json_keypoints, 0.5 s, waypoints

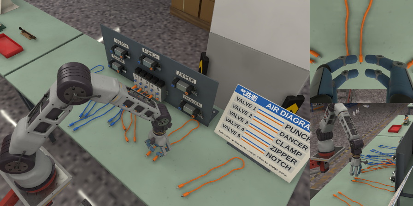R 736 -335 64, -9 0 -100, 3 -100 0, 15, tips 18 -16 131, 18 16 131, -18 15 131, -18 -15 131. Base. Camera 278 -740 1089, 50 45 -74, 65 -76 -2
{"arm": {"points": [747.0, -335.6, 183.5, 735.9, -317.8, 64.1, 736.9, -353.0, 63.9], "thumb": [18.5, -15.6, 131.0], "index": [18.4, 15.7, 130.5], "middle": [-18.4, 15.4, 130.7], "ring": [-18.4, -15.0, 130.5]}, "base": [0.0, 0.0, 0.000]}

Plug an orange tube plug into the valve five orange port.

{"arm": {"points": [746.6, -336.2, 118.1, 735.8, -318.5, -1.4, 736.8, -353.9, -1.5], "thumb": [18.5, -15.9, 131.1], "index": [18.4, 15.5, 130.4], "middle": [-18.4, 15.5, 130.3], "ring": [-18.4, -14.9, 130.6]}}
